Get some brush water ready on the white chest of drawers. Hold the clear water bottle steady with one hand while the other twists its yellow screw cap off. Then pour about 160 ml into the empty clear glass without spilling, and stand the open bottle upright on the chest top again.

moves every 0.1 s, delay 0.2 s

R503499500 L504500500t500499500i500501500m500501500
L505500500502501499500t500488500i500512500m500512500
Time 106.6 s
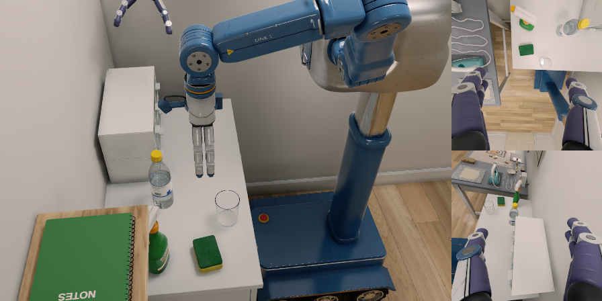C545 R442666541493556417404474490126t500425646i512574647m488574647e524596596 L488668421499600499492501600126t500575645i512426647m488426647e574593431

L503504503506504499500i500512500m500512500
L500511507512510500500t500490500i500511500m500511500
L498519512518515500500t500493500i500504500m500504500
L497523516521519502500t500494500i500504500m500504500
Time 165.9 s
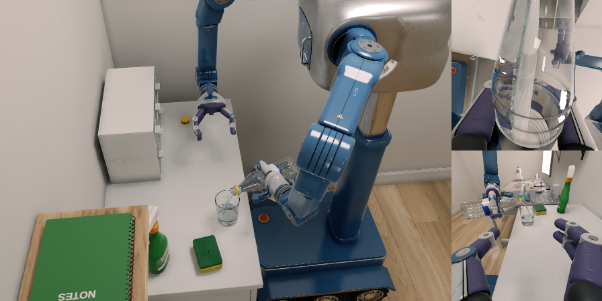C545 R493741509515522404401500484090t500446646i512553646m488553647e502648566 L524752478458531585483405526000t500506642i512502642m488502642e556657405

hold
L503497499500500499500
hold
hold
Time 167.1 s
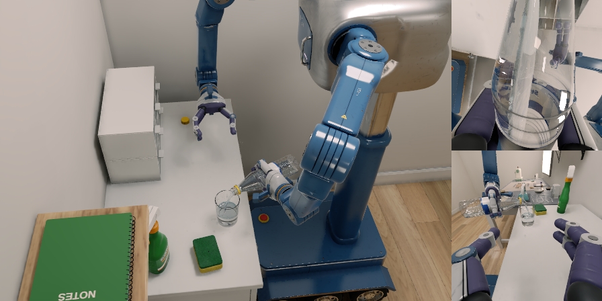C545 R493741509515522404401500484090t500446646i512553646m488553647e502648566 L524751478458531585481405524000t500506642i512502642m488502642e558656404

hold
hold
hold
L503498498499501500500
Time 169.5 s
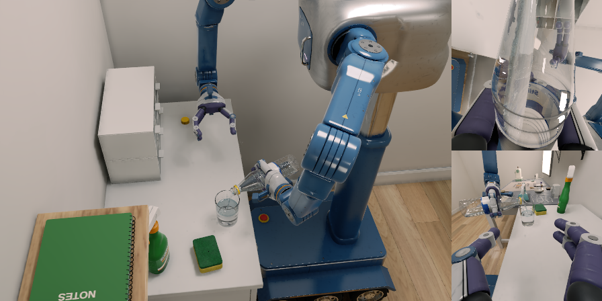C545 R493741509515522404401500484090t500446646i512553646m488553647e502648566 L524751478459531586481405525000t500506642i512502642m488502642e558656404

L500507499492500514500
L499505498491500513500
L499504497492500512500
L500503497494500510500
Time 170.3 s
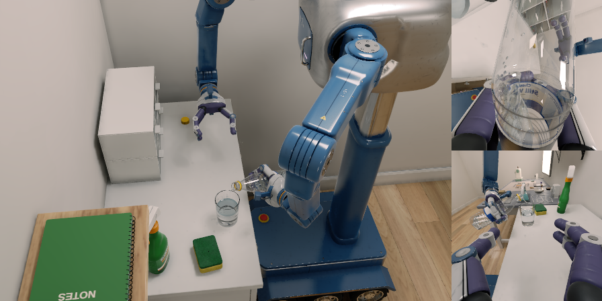C545 R493741509515522404401500484090t500446646i512553646m488553647e502648566 L522757477448531580513411543000t500506642i512502642m488502642e548662409

hold
L502498499
hold
hold
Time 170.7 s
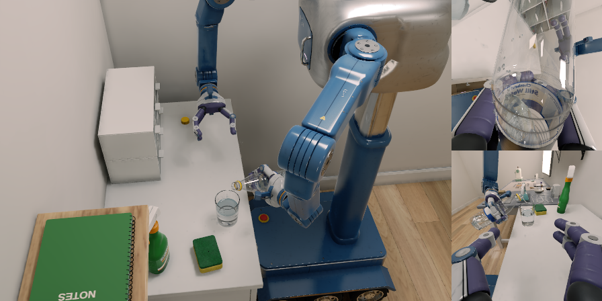C545 R493741509515522404401500484090t500446646i512553646m488553647e502648566 L522757477448531580514411544000t500506642i512502642m488502642e548662410

hold
hold
hold
hold
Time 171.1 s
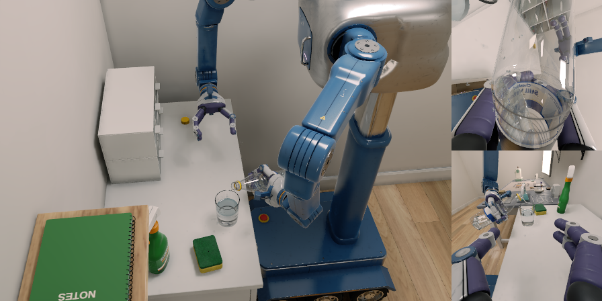C545 R493741509515522404401500484090t500446646i512553646m488553647e502648566 L522757477448531580513411544000t500506642i512502642m488502642e548662410

hold
hold
hold
hold
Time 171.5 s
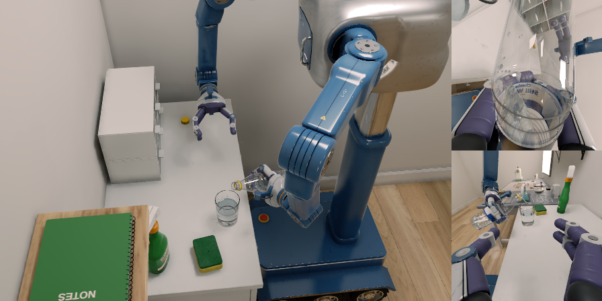C545 R493741509515522404401500484090t500446646i512553646m488553647e502648566 L522757477448531580513411544000t500506642i512502642m488502642e548662409

hold
hold
hold
hold
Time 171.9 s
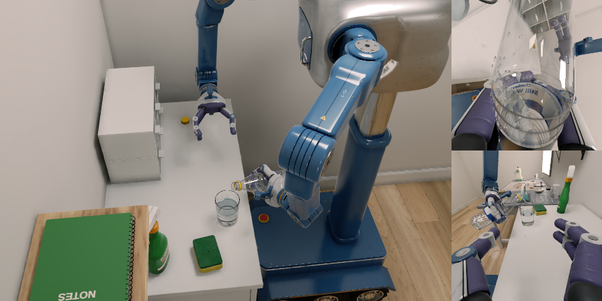C545 R493741509515522404401500484090t500446646i512553646m488553647e502648566 L522757477448531580513411544000t500506642i512502642m488502642e548662409

R502497503 L501498499499500502500
R501495508 L500496498497500505500
R500493516 L499494498495500509500
R499492522 L497491499493501513500
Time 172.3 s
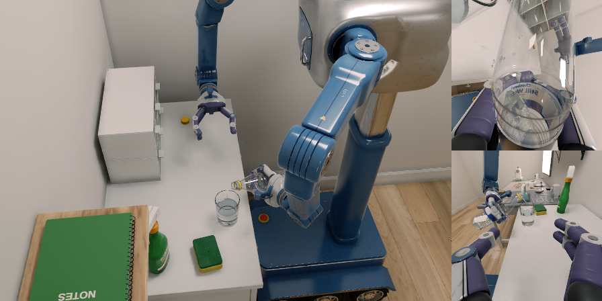C545 R493741510515522404401500484090t500446646i512553646m488553647e502647567 L522757477447530579516412544000t500506642i512502642m488502642e548662410

R498490527 L496490502491502516500
R497489530 L496489504491502519500
R497489530 L497489508491502520500
R497489530 L498490511491503520500
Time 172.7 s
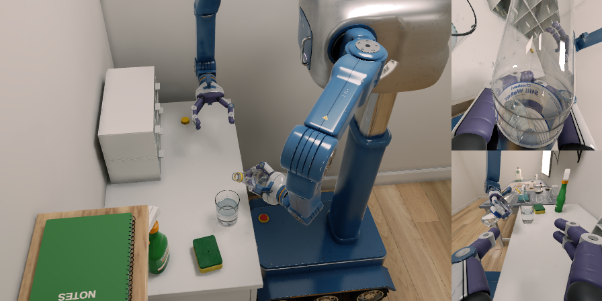C545 R491737520515522404401500485090t500446646i512553646m488553647e500644576 L519754477442527577534422553000t500506642i512502642m488502642e549661409

R496489530 L498492514491504519500
R497489529 L498493516491504520500
R498490526 L494493518491504520500
R498492522 L488494518490505520500
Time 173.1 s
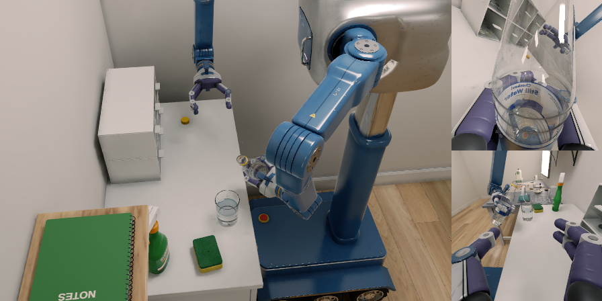C545 R490734531515522404401500485090t500446646i512553646m488553647e499640590 L518750482439520577555441559000t500506642i512502642m488502642e542663413

R499495515 L479494519490505520500
R500496509 L471493521491505519500
R501498504 L465493523492501515500
R501499502 L462492526494497513500
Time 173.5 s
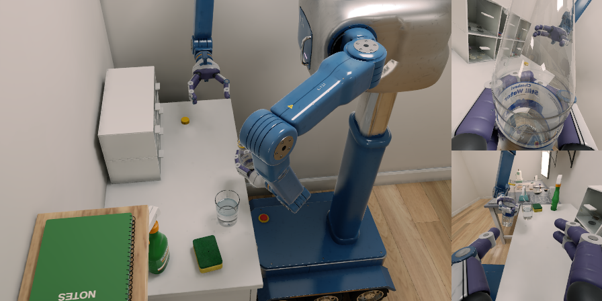C545 R488730540515522404401500485090t500446646i512553646m488553647e500637601 L511748490440512579573469561000t500506642i512502642m488502642e529665425

L462493527495493510500
L464495527496491507500
L469502524497490505500
L477511518497491504500
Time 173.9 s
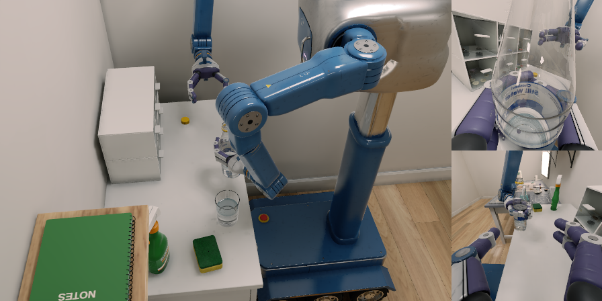C545 R488730541515522404401500484090t500446646i512553646m488553647e501637602 L493745502435507575575491566000t500506642i512502642m488502642e516663446

L489518510
L498519502
L502515499500499500500
L503509499
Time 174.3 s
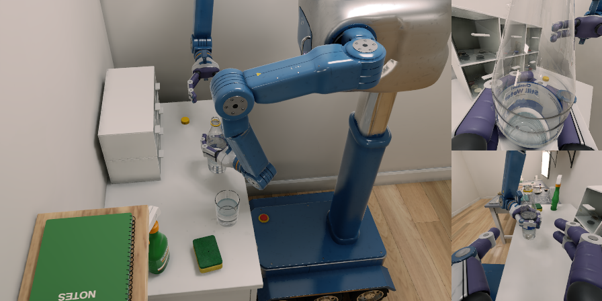C545 R488730541515522404401500484090t500446646i512553646m488553647e501637602 L484750509428506569569497572000t500506642i512502642m488502642e510667465

L502504500
L502502500
hold
hold
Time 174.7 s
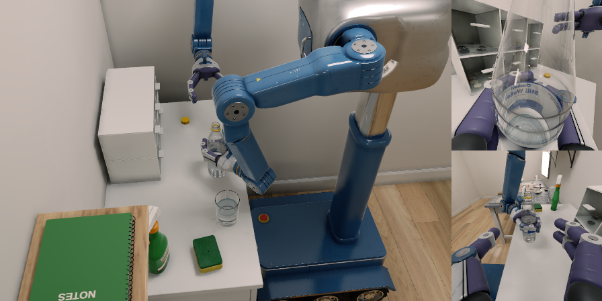C545 R488730541515522404401500484090t500446646i512553646m488553647e501637602 L484754508427505568568497573000t500506642i512502642m488502642e511672466

hold
hold
hold
R501500501
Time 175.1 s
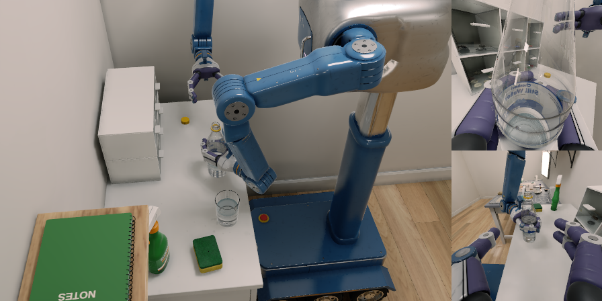C545 R488730541515522404401500484090t500446646i512553646m488553647e501637602 L484754508427506568568497573000t500506642i512502642m488502642e511672466

hold
R501500501
hold
hold
